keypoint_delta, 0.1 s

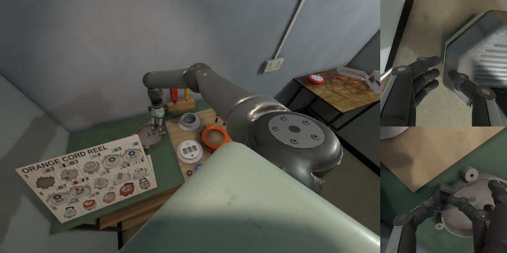R -190 689 566, -4 100 -7, -16 -8 -98, 9, tips 0 -14 145, 23 78 145, 0 13 146, -23 78 145. L -245 1103 -232, 0 100 1, 69 -1 72, 13, tips 0 17 145, 23 -15 147, 0 -15 147, -23 -15 147. Base. Head -46 52. Camera 1538, 0 79 62, 100 0 0

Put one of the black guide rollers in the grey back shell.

R500504500499500491502501509t500508497i500500500m500488496r500501500 L500500500503500503497500497t500500500i500499500m500499500r500499500 B500500500
